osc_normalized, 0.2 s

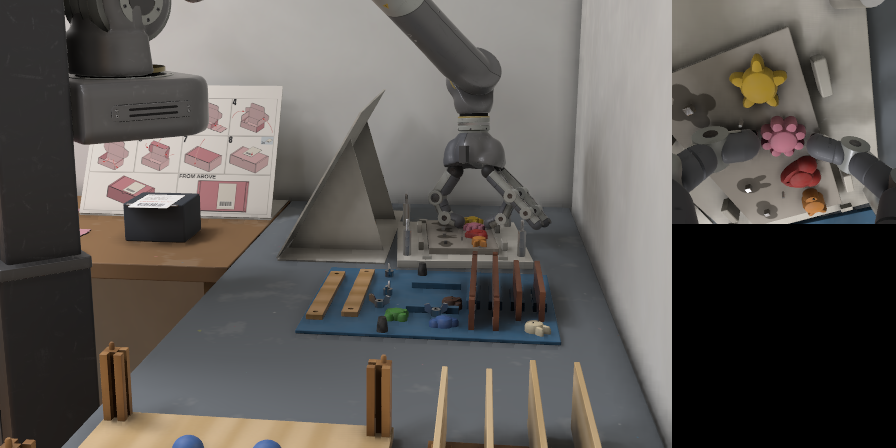R 727 -11 35, -7 -12 -99, 50 -86 7, 38, tips 0 -32 158, 30 123 158, 0 29 161, -30 125 157. Base. Camera -451 -1319 453, 54 81 -23, 83 -55 -1

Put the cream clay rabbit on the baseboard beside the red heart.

[0.001, 0.000, 0.043, 0.000, 0.000, 0.000, 0.50, 0.000, 0.000, 0.000, 0.000, 0.000, 0.000, 0.000, 0.000, 0.000, 0.000, 0.000, 0.000, 0.000, 0.000, 0.000]
